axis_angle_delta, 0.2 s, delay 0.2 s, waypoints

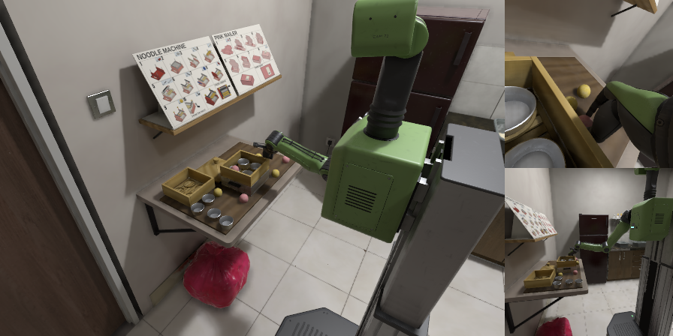R 573 -436 46, 12 7 -99, 50 -87 0, 13, tips 15 26 125, 15 64 125, 6 44 68, -10 41 61. Base. Camera -4 578 828, 44 -69 -57, -84 -54 -1

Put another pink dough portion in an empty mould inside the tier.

position: 0.1 0.0 5.7; gripper: 0.0; thumb: 0.0 0.6 -0.1; index: 0.1 -0.6 -0.2; middle: 0.0 0.0 0.0; ring: 0.0 -0.1 0.0
base: 0.0 0.0 0.0
